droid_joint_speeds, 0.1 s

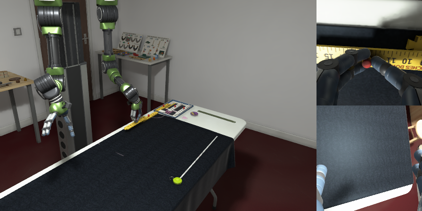R joints 40 11 104 27 -106 43, 520 -532 309, 47 -40 -79, 0 -89 46, 126, tips 0 -75 146, 12 74 147, -12 74 147. L joints -20 -7 85 -36 -91 -68, 384 171 60, 1 -4 -100, 3 100 -4, 3, tips 0 10 145, 12 -7 146, -12 -11 147. Torso joints 767. Base. Camera 1460 -1109 903, -52 75 -40, 81 58 3

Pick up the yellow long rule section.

[0.00, 0.00, 0.00, 0.00, 0.00, 0.00, 0.00, 0.000, 0.000, 0.000, 0.000, 0.000, 0.000, 0.000, 0.000, 0.000, -0.19, 0.01, -0.12, 0.05, -0.01, 0.21, 1.00, 0.000, 0.000, 0.000, 0.000, 0.000, 0.000, 0.000, 0.000, 0.000, 0.000, 0.000, 0.000, 0.00]
